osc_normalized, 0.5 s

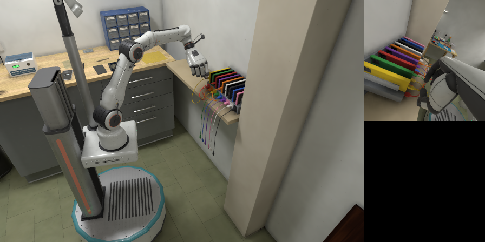R 640 264 1010, 21 -3 -98, 19 -98 7, 10, tips 24 45 154, 25 89 156, 9 62 102, -14 57 90, -31 57 82. Base. Camera 271 -1059 1728, 13 78 -61, 98 -18 -1

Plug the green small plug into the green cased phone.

[-0.643, -0.392, -0.125, -0.080, 0.032, 0.049, 0.84, 0.000, 0.000, 0.000, 0.000, 0.000, 0.000, -0.003, -0.001, 0.006, 0.000, -0.001, 0.016, -0.001, -0.004, 0.008, 0.000, 0.000, 0.000]
